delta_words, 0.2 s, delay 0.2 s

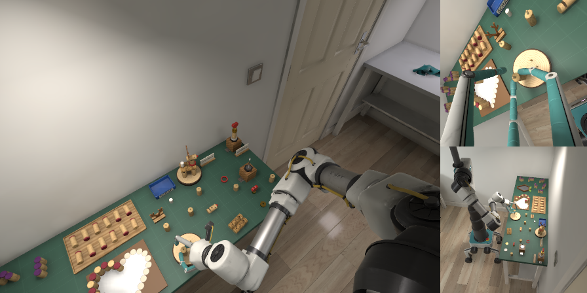R -130 853 261, -51 79 34, 66 62 -43, 27, tips 0 -25 200, 15 9 200, -15 8 200. Base. Camera 940, 0 76 65, 100 0 0

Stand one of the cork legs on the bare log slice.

R left 1 down 9 near 1 close 15t500500500i493499498m507499498
